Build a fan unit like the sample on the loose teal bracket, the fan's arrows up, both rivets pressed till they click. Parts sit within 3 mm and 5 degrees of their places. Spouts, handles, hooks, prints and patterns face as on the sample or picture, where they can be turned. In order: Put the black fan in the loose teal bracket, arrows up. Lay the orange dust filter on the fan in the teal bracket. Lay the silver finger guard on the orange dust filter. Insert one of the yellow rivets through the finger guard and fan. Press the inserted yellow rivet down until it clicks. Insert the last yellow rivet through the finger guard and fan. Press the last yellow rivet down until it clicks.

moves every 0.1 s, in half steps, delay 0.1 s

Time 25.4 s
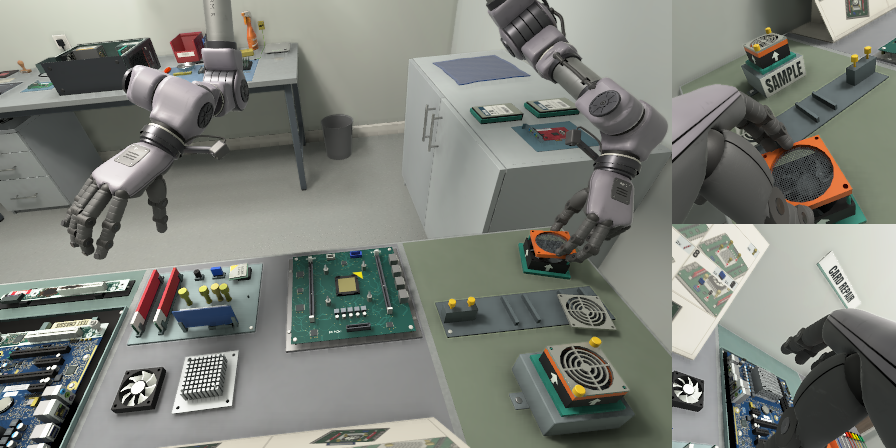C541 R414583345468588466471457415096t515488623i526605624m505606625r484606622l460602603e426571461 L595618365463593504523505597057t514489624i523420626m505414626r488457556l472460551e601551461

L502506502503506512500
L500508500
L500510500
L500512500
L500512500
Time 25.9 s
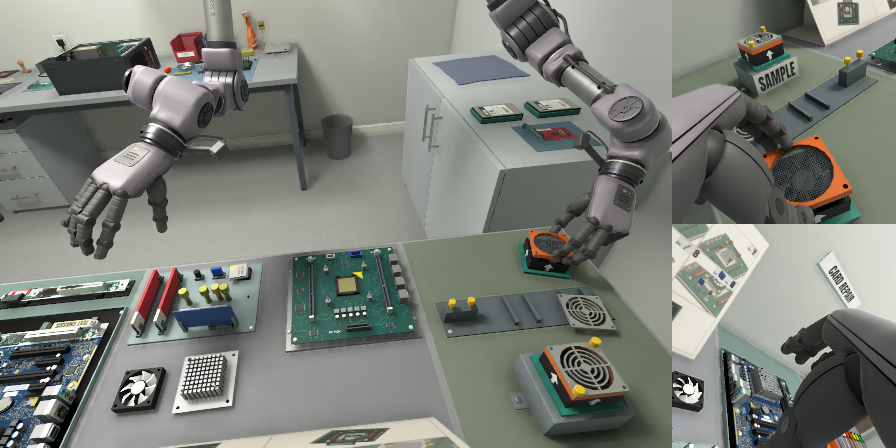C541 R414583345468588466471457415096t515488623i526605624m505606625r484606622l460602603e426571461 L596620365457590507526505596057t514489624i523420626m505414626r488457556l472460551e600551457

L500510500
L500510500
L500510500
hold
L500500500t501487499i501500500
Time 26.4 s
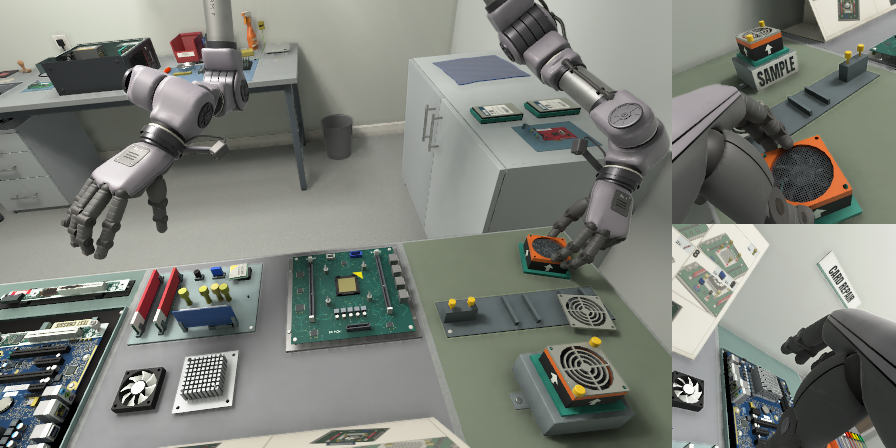C541 R415583344468588466471457415096t515488623i526605624m505606625r484606622l460602603e426571461 L596622365457590507526505596057t514490624i523420626m505414625r488457556l472460551e599552456

L500500502
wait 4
Lt501488499i501501500m500511498
L500500502t500494500m500505500
Lt499500500i500499500m500500501
Lt500501500m500499500
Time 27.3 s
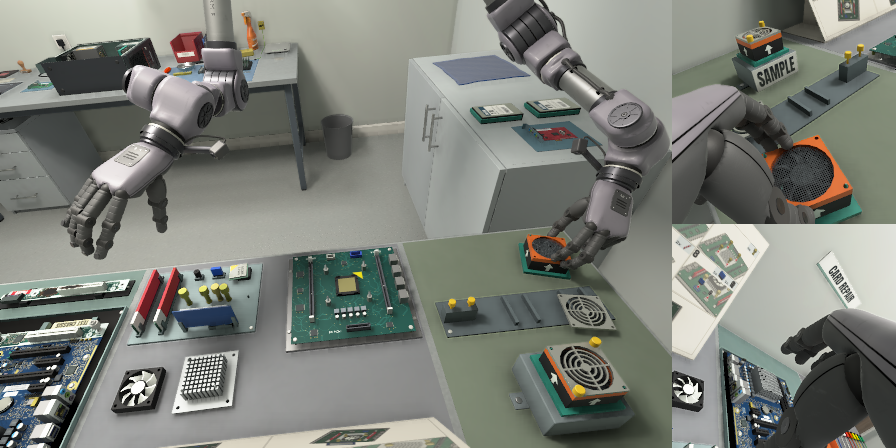C541 R414583345468588466471457415096t515488623i526605624m505606625r484606622l460602603e426571461 L596622365457590507526505596059t515490624i524420626m505413626r488457556l472460551e599552456

L500496500
L504486500i500499500
L508472496t500501500i500498500m500499500
L511456491500500498500t500505500i500495500m500496500
L509448478498498494500t500503500m500498500r500501502l500501502
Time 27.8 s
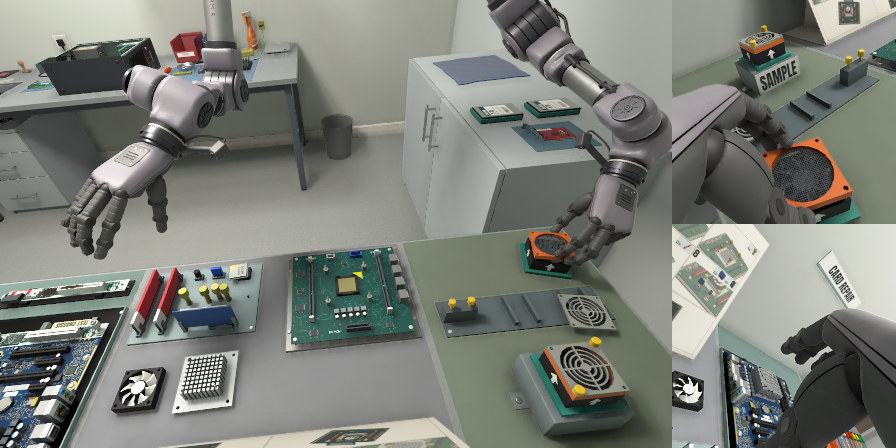C541 R414583345468588466471457415096t515488623i526605624m505606625r484606622l460602603e426571461 L597617365458591507526505597063t515492624i524417626m505411626r488457556l472460551e602550458

L501466456499494484500t500505500i501493500m500496500r500502505l500502504
L490488433498492472500t500506500i501492500m500495500r500501505l501502505
L481502419496490468500t500505500r500501506l500502505
L481506417496488466500m500499500r500501505l500501504
L485510419498488466500r500501504
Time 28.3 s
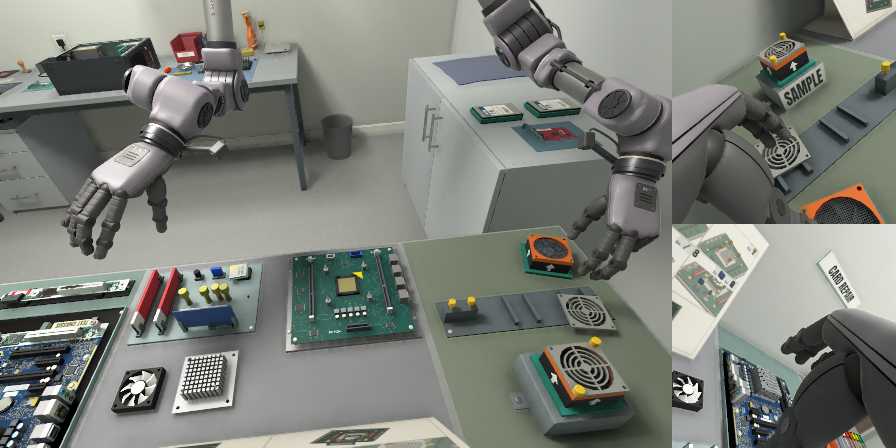C541 R414583344468588466471457415096t515488623i526605624m505606625r484606622l460602603e426571461 L596613350476597503520502598078t515499625i525408626m505405626r489459563l473462557e595554451

L482512421498490466500m500502500l500500502
L484520437498492472500r500500501
L489528455497494480500
L495536478499498488500
L497534490
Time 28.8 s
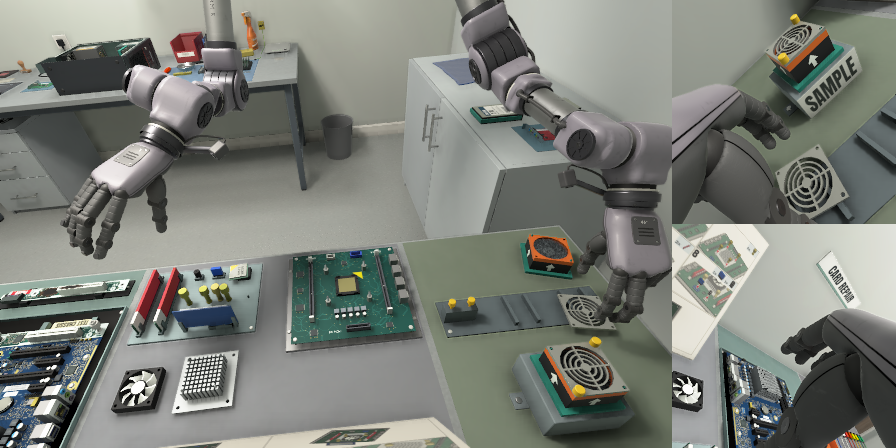C541 R414583345468588466471457415096t515488623i526605624m505606625r484606622l460602603e426571461 L594619334499600500513500599078t515500624i525407626m505407626r489460566l473462559e575557434

L498520498
L498508500
hold
hold
L500512500
L500526500t501495500i500502500m500502499l500500499
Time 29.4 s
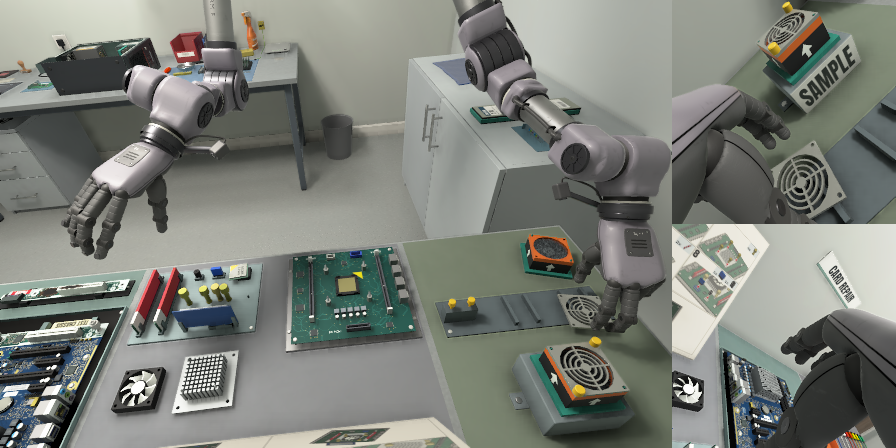C541 R414583345468588466471457415096t515488623i526605624m505606625r484606622l460602603e426571461 L594622334500600500513500599078t515500624i525407626m505407626r489460566l473462559e574557432

L498532500t500499500i500501500m500501500l500500501
L500528502500498498500t500498500m500501500l500500501
L500516502i500501500m500501500l500500501
L500506500
Ll500500499
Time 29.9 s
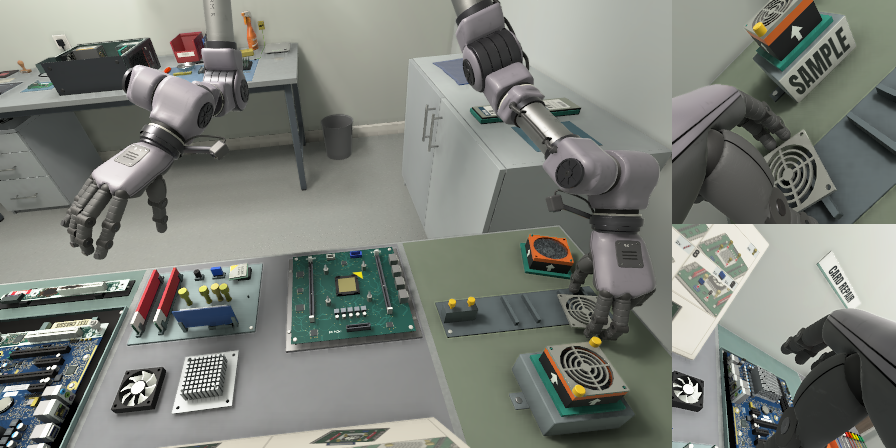C541 R414583345468588466471457415096t515488623i526605624m505606625r484606622l460602603e426571461 L593628334500600500513500599074t515497625i525409626m505408625r489460566l473463560e572556430

Lt500499500i500501500m500502500
Lt500496500i500504500m500505500
L498502500t500492500i499507500m500508500
Lt500496500i500504500m500505500
Lt500496500i500504500m500505500
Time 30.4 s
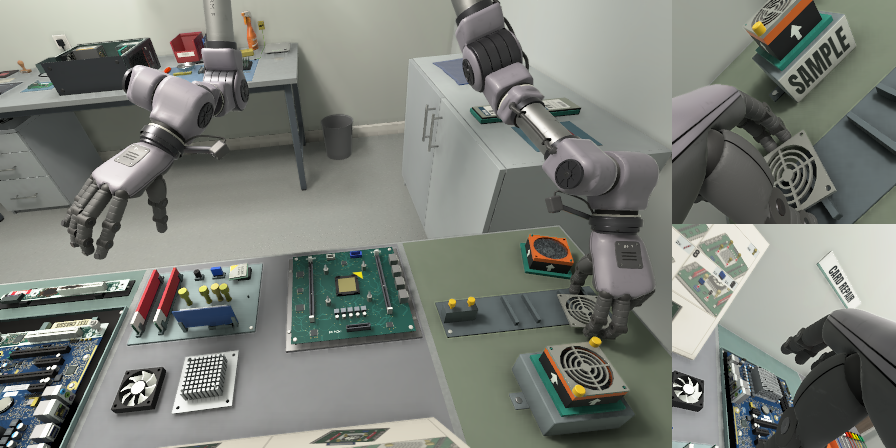C541 R414583345468588466471457415096t515488623i526605624m505606625r484606622l460602603e426571461 L593628334500600500513500599064t515493625i524414626m505414625r489460566l473463559e572556430

Lt500498500i500501500m500501500
Lt501492500i500503500m500503500r500500498l500500499
Lt501486499i500505500m500506499r500500497l500500497
Lt501485499i500506500m500507499
Lt501485499i499508500m500509499r500500497
Lr500500497l500500498
Ll500500498
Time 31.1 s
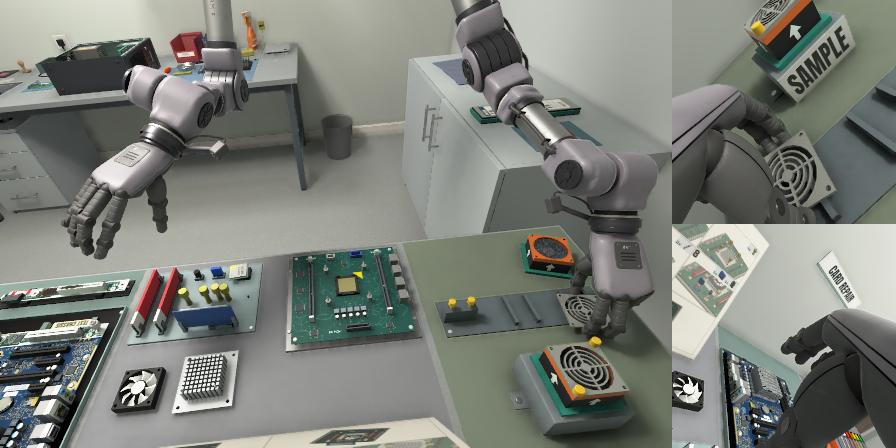C541 R414583345468588466471457415096t515488623i526605624m505606625r484606622l460602603e426571461 L593628334500600500513500599061t515491624i524415626m505415625r489460562l473463556e572556430

Lr500500497l500500498
L502498500t500485499l500499498
L500482500500502500500
L500464504500504500500r500499498l500499498
L501450524500508500500
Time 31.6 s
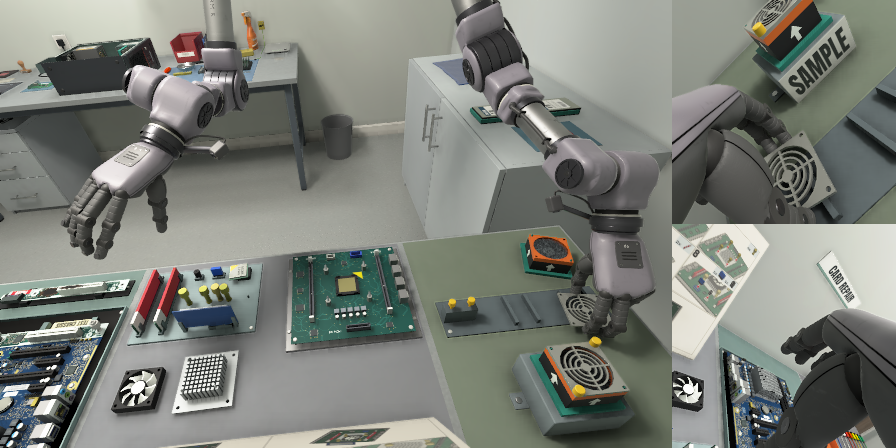C541 R414583345468588466471457415096t515488623i526605624m505606625r484606622l460602603e426571461 L593627334500600500513500599061t515491624i524415626m505415626r489460559l473462553e572557431

L501448552500512502500
L499464584500512502500t501485499r500499499l500499499
L496482604500510500500
L494496606500510500500
L494498598500510502500
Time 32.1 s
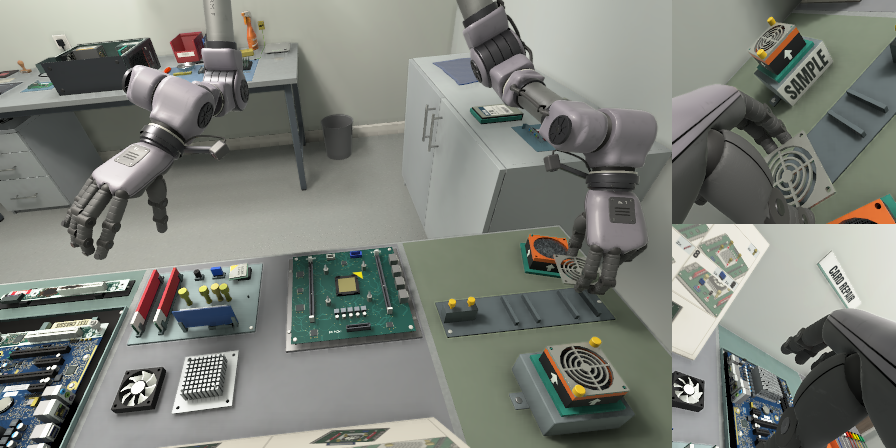C541 R414583345468588466471457415096t515488623i526605624m505606625r484606622l460602603e426571461 L593617352501600500522500598061t514491624i524415626m505415626r488458556l472461552e587561458

L498502574502508502500
L499508550t502485499r500499499l500499499
L499514522
L500514508
L500510500
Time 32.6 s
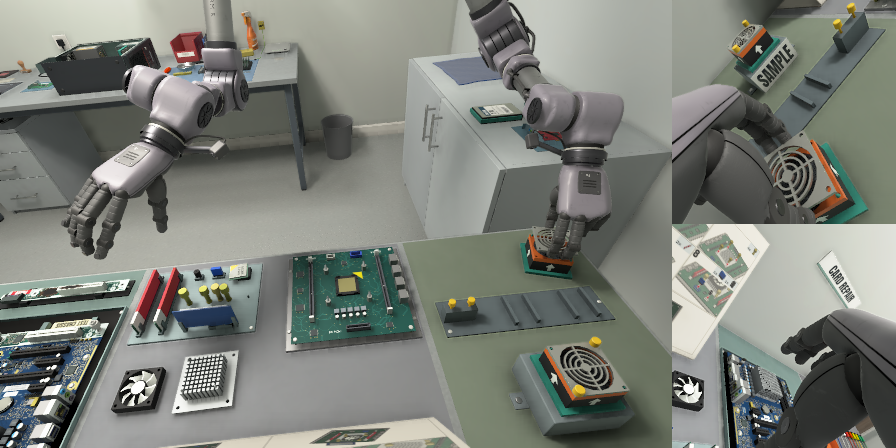C541 R414583345468588466471457415096t515488623i526605624m505606625r484606622l460602603e426571461 L592618366500600500527500596061t515491624i524415626m505416626r488457556l472460551e592560469

L500506500
L500504500
hold
hold
hold
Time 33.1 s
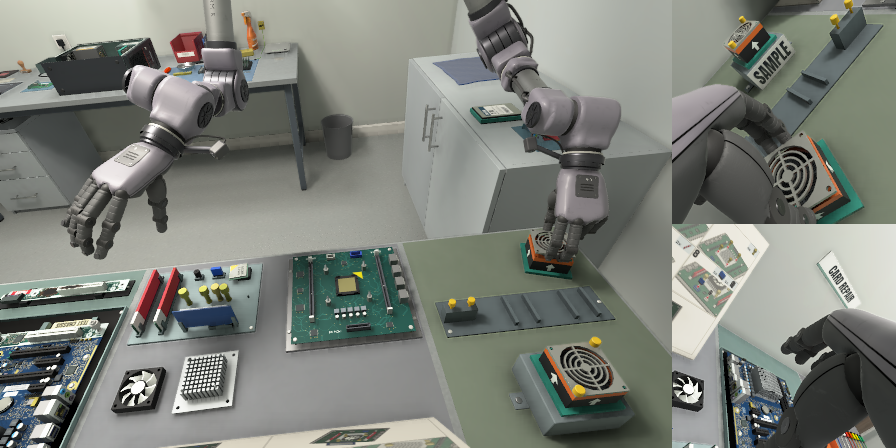C541 R414583345468588466471457415096t515488623i526605624m505606625r484606622l460602603e426571461 L592620366500600500527500596061t515491624i524415626m505416626r488457555l472460551e592560469

L500502498498502500500
L500504498498502498500
L500506498
L500508500500502498500
L500508500
L500508500
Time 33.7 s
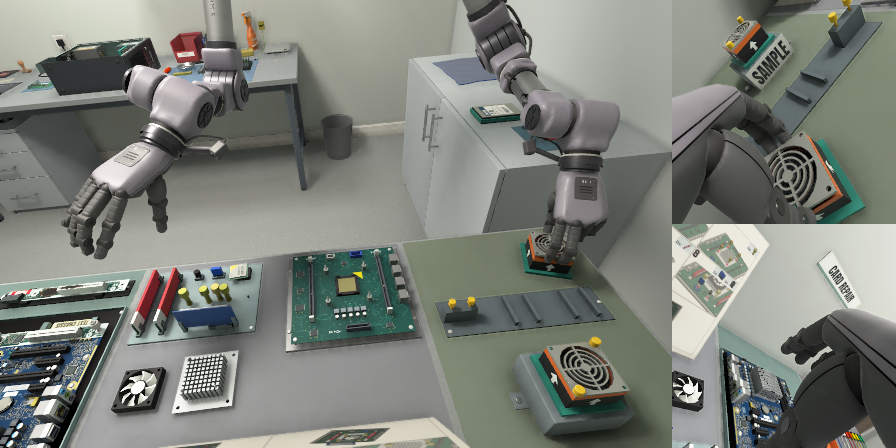C541 R414583345468588466471457415096t515488623i526605624m505606625r484606622l460602603e426571461 L592621366501600499528500596061t515491624i524415626m505416626r488457555l472460551e591561469

L500508500
hold
hold
Lt500489500i500506500m500506499
Lt500496500i500502500m500502500
Lt500501500i500499500m500499500
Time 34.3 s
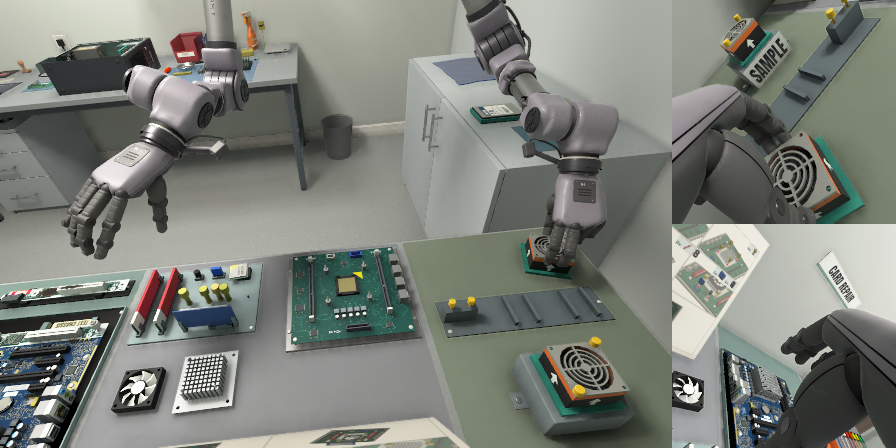C541 R414583344468588466471457415096t515488623i526605624m505606625r484606622l460602603e426571461 L592622366501600499528500596061t515491624i524415626m505416626r488457555l472460551e590561468

hold
Li500499500m500499500
Lt500501500i500499500m500499500
Lt500503500i500497500m500497500
hold
L500496500r500501502l500501502
L500482500t500503500i500497500m500497500r500501505l501502505
L498466498t500498500i500501500m500502500r500503510l501503509
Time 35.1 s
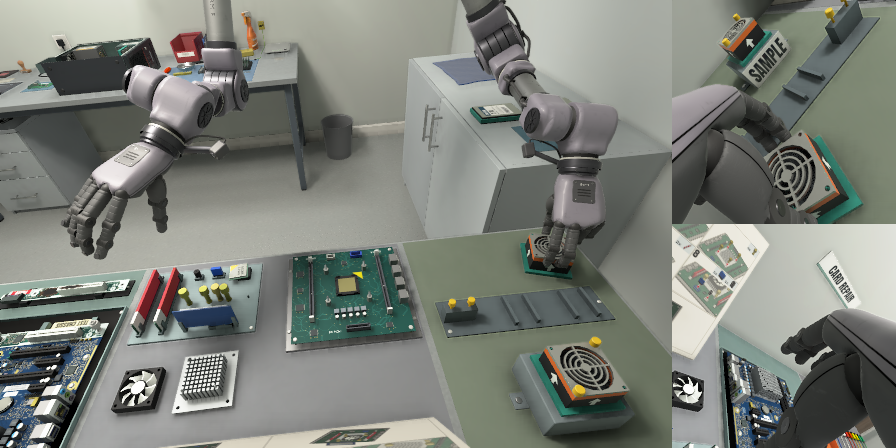C541 R414583345468588466471457415096t515488623i526605624m505606625r484606622l460602603e426571461 L592622366501600500528500596069t515496624i524411626m505411626r488458557l472460552e591561469

L481456487500496500500t500494500i500505500m500506500
L458458472500492500500t500490500i499509500m500510500
L428472456500488502500t500489500i499510500m500511500
L413490445500486502500t500489500i499511500m500511500
L407500441500486500500t500490500i499511500m500511500
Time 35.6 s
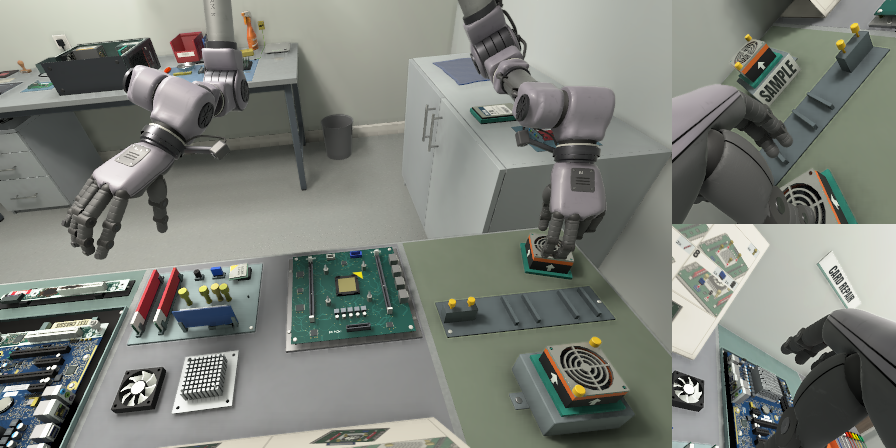C541 R414583345468588466471457415096t515488623i526605624m505606625r484606622l460602603e426571461 L582613359501600499522500598050t515486625i523420626m505422626r489460566l473463560e579566462

L405500438500486500500t500491500i499511500m500511500
L405500438500484500500t500490500i499506500m500506500
L405500440500484500500t500497500i499506500m500505500
L409500443500486500500t500496500i500504500
L417500447500486500500t500498499i500503499m500502499
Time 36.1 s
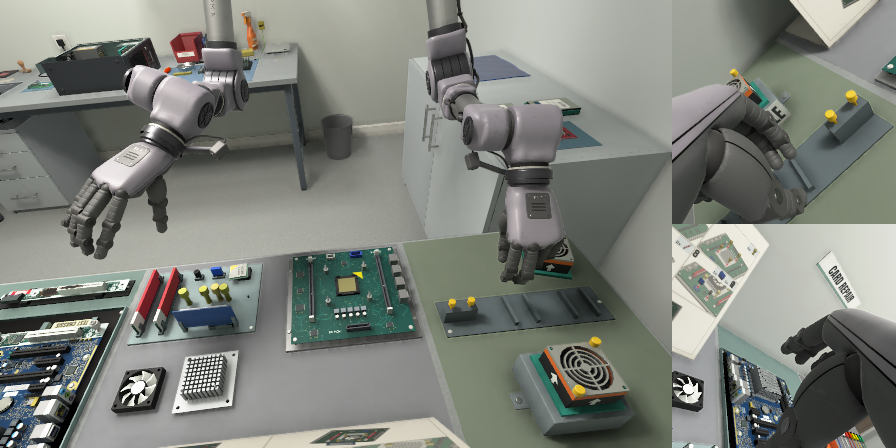C541 R414583345468588466471457415096t515488623i526605624m505606625r484606622l460602603e426571461 L557613344500600500508500600026t515474625i522433626m505434626r489460566l473463560e550569446

L438506460500490500500t501493498i500504498m500504498r500499499l500499499
L459510476500494500500t500498500i500501500m500501500r500500501
L483508489t500497500i500502500m500502500r500499500
Lt500494498i500504499m500503499r500500498l500500498
L500500500t500501500i500499500m500499500r500500501l500501501
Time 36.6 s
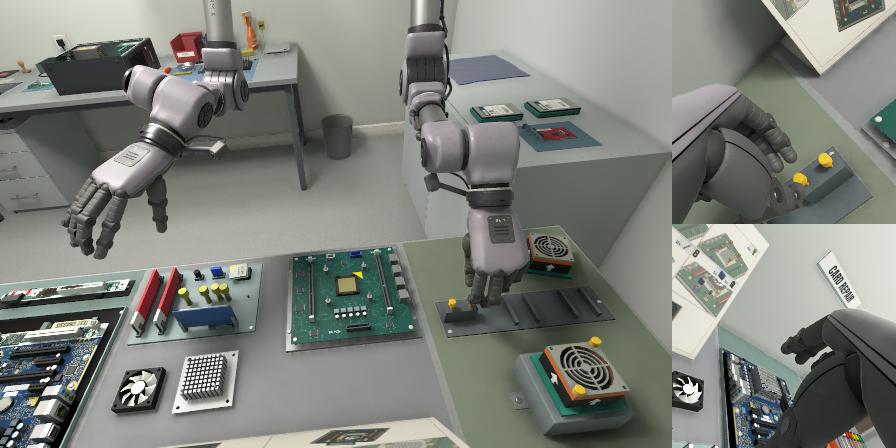C541 R414583345468588466471457415096t515488623i526605624m505606625r484606622l460602603e426571461 L545614336500600500502500600017t515469624i522437625m505437625r489460566l473462559e541567440

Lr500500501
hold
Lt500502501
L500506500
L500514500t500495499i500502499m500502499r500500499l500499499
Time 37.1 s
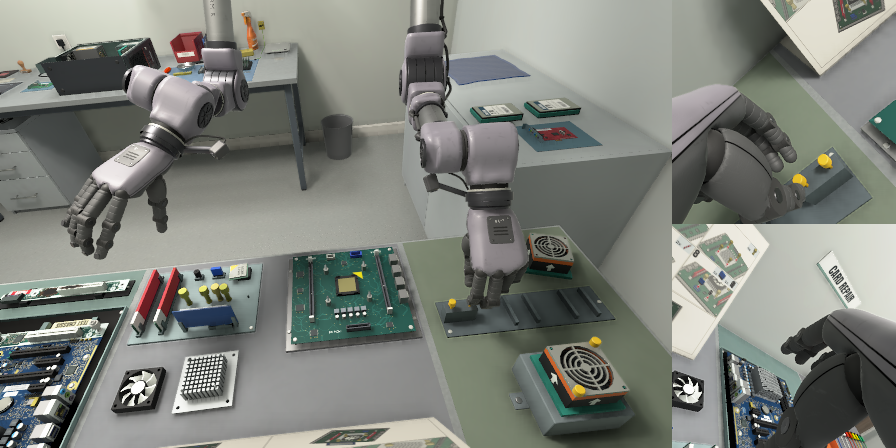C541 R414583345468588466471457415096t515488623i526605624m505606625r484606622l460602603e426571461 L545614336500600500502500600020t515471624i522436625m505436625r489460566l473463560e541567441

L500522500t500499500i500501500m500501500r500501500l500499500
L500522500t500496499m500501500
L500518500t501492498i500503499m500503499r500500498l500500498
Lt501485495i499507498m500507497r500500497
Lt500503501i500500501m500500501r500500501l500501500
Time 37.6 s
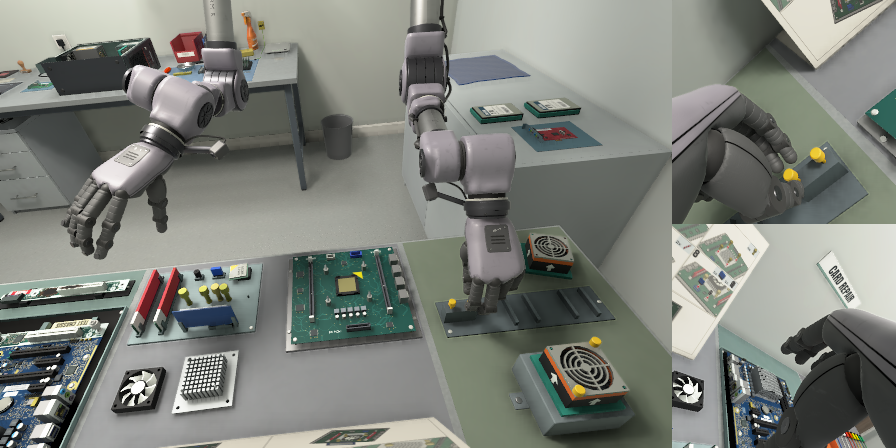C541 R414583345468588466471457415096t515488623i526605624m505606625r484606622l460602603e426571461 L545619336500600500502500600010t516464623i522438624m505439624r489460565l473462558e541567441

Lt500503501i500498501m500499501r500500501l500500501
Lt500498500i500501500m500501500r500499499l500500499
Lt501488497i500506498m500506498r500500497l500500497
L500502500t501487496i499507498m500507498r500500497
Lt499506502i500499501m500497501r500500503l500500503
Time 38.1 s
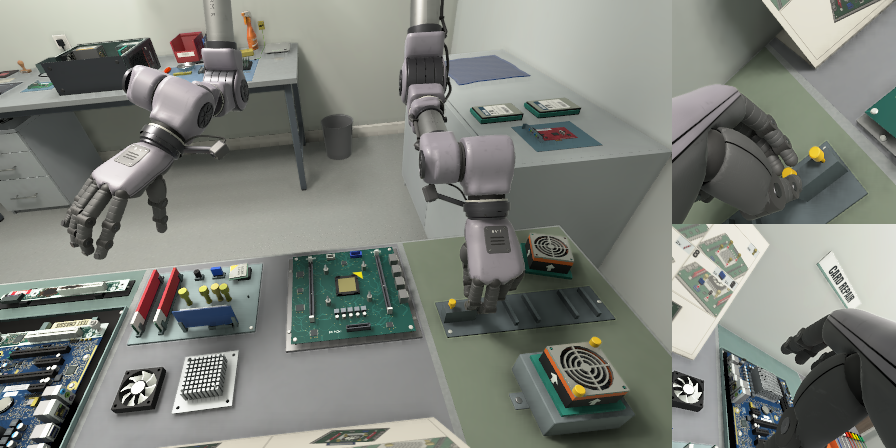C541 R414583345468588466471457415096t515488623i526605624m505606625r484606622l460602603e426571461 L545619336500600500502500600004t516461622i521442624m505442624r489460563l473462556e541567441

Lt500501501m500499501r500500503l500500503
Lt500494498i500501499m500502499r500499500l500499500
Lt501485495i499506498m500507498r500500497l500500497
Lt501486495m500507497
Lt501488496r500500497l500500498
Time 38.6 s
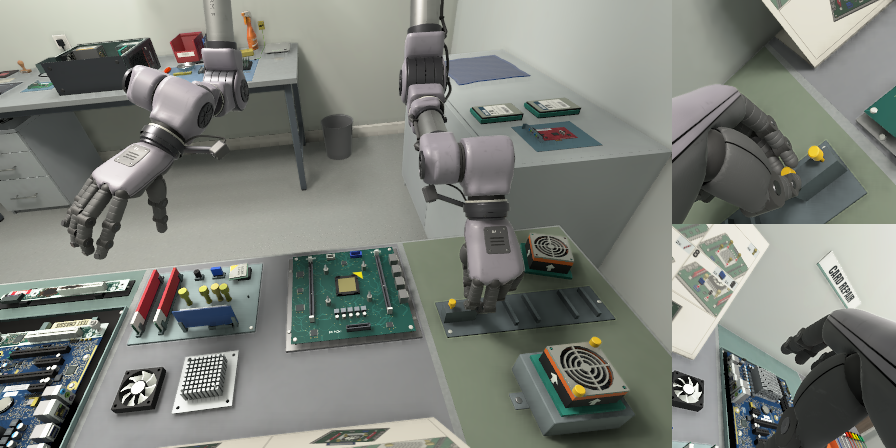C541 R414583345468588466471457415096t515488623i526605624m505606625r484606622l460602603e426571461 L545620336500600500502500600003t515461623i521442624m505442624r489459564l473462557e541567441

Li500505499r500500497l500500498
Lm500506498l500500498
Lt501488495r500499497l500499498
Lt501487495i500505498m500507497l500499498
L500490498
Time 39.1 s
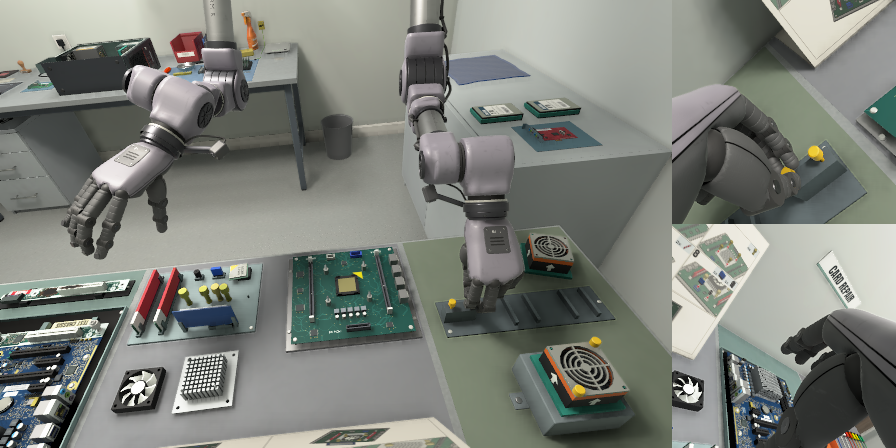C541 R414583345468588466471457415096t515488623i526605624m505606625r484606622l460602603e426571461 L545619336500600500502500600002t515460623i521443624m505443624r488459559l473462553e541567441

L500472498m500507497r500499498l500499498
L500454498
L502442500
L514442509500498500500
L533456524
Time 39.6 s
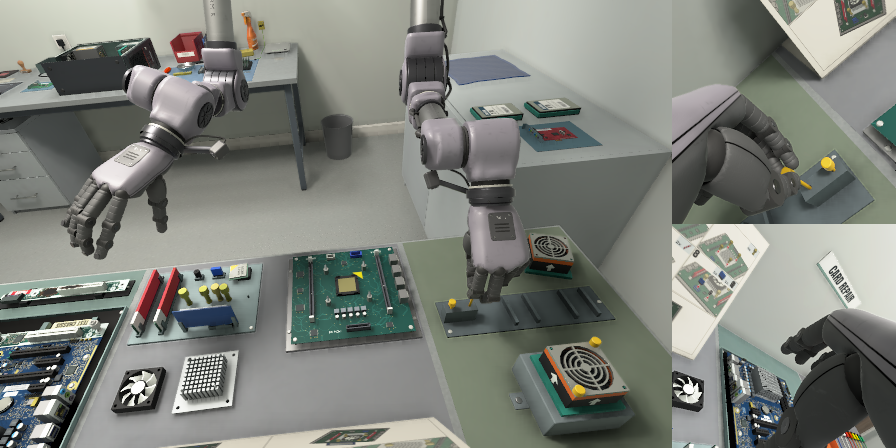C541 R414583344468588466471457415096t515488623i526605624m505606625r484606622l460602603e426571461 L546609336500600500502500600002t515460623i521443624m505443624r488458556l472461551e542567441

L560474541498500500500
L581490555498500502500
L595498562498500502500
L597500564498500502500
L595502563496500502500
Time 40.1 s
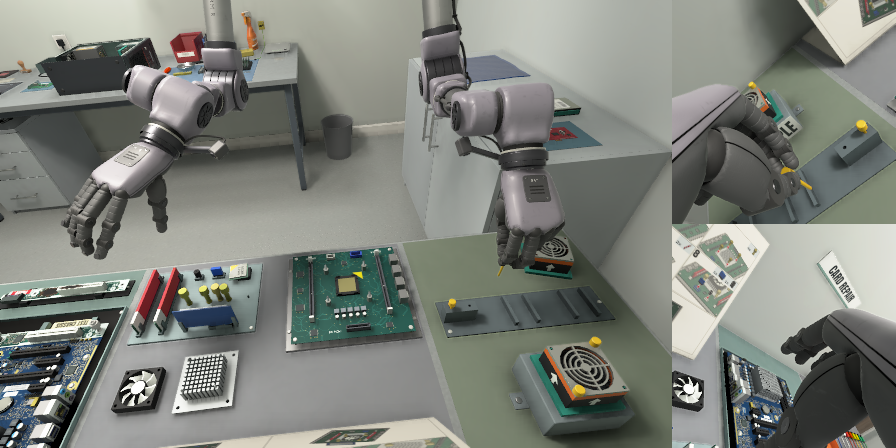C541 R414583345468588466471457415096t515488623i526605624m505606625r484606622l460602603e426571461 L564605348499600498501502600002t515460623i521443624m505443624r488458556l472461551e563570455

L589502559
L573504548498500502500
L552508533
L531512520
L512514509
